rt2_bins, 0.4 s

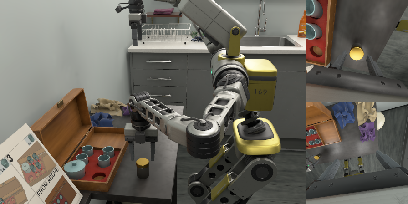R 439 -157 1181, 0 0 -100, 0 -100 0, 110. L 353 293 860, 0 0 -100, -100 -5 0, 60. Base. Camera 178 1212 1452, 13 -91 -38, -99 -13 -3

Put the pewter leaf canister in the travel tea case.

0 128 128 128 128 128 128 0 128 128 114 128 128 128 116 128 128 128
